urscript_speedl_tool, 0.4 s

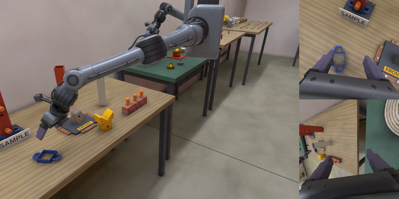R -17 333 1612, -46 79 -41, 34 58 74, 94. L -415 513 732, -54 83 14, 31 4 95, 82. Base. Camera 629, 0 45 89, 100 -1 0

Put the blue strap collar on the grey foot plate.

speedl(in_tool([0.000, 0.000, 0.000, 0.00, 0.00, 0.00]), a=5) # right
rq_move(0) # right
speedl(in_tool([-0.033, -0.114, 0.090, 0.22, 0.17, -0.47]), a=5) # left
rq_move(33) # left
set_base([0.000, 0.000, 0.000])
